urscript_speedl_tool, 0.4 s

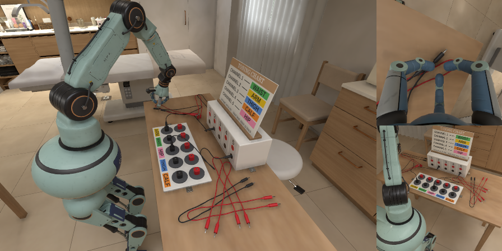R -203 576 1063, -33 93 15, -5 -17 98, 21, tips 0 -18 133, 16 9 133, -16 10 132. Base. Camera 612, -1 57 82, 100 2 0

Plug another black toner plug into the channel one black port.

speedl(in_tool([0.012, -0.013, 0.072, 0.00, 0.00, 0.00]), a=5)
rq_move(218)
set_thumb([0.000, 0.000, 0.000])
set_index([0.000, 0.000, 0.000])
set_middle([0.000, 0.000, 0.000])
set_base([0.000, 0.000, 0.000])
